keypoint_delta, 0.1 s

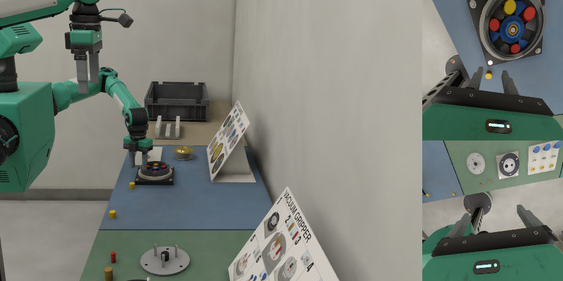R -274 194 990, 0 100 0, 5 0 -100, 110. L -275 659 1653, 0 100 1, 93 0 -37, 44. Base. Camera 743, 1 31 95, 100 -3 0

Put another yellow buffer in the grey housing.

R500500500500501499500501499 L487510474494499489503499506
